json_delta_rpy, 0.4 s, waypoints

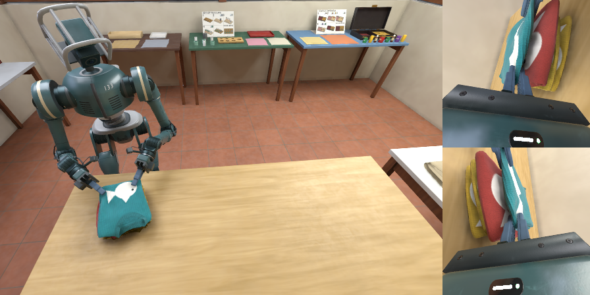R 517 -60 98, 76 57 -31, 38 0 93, 7. L 521 70 98, 76 -58 -31, -38 0 -92, 7. Base. Camera 1161 217 842, -66 28 -70, 38 93 1

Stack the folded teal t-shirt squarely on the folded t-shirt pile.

{"right": {"position": {"x": -6.7, "y": 0.4, "z": -14.9}, "rotation": {"roll": -0.1, "pitch": -2.0, "yaw": 0.0}, "grip": 0.05}, "left": {"position": {"x": -6.6, "y": 1.3, "z": -15.3}, "rotation": {"roll": 0.2, "pitch": -1.9, "yaw": 0.0}, "grip": 0.04}, "base": {"forward": 0.2, "left": 0.1, "turn_left": 0.0}}
